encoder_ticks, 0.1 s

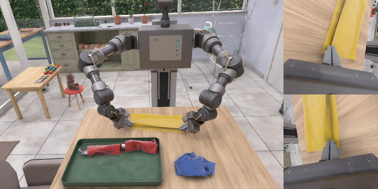R joints 88 34 -126 80 -43 45 61, 486 -221 22, -39 53 -75, 89 0 -46, 2. L joints 84 16 -116 66 -49 44 -114, 524 83 23, -41 -50 -76, -88 1 47, 2. Torso joints 693. Base. Camera 1459 -66 756, -88 -7 -48, -6 100 -4
3049,2431,620,2954,1557,2558,2737,2,2999,2227,727,2800,1486,2550,752,2,693,0,0,2048

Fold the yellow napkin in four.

3050,2432,620,2956,1557,2557,2737,0,2998,2228,727,2801,1486,2549,752,3,693,0,0,2048
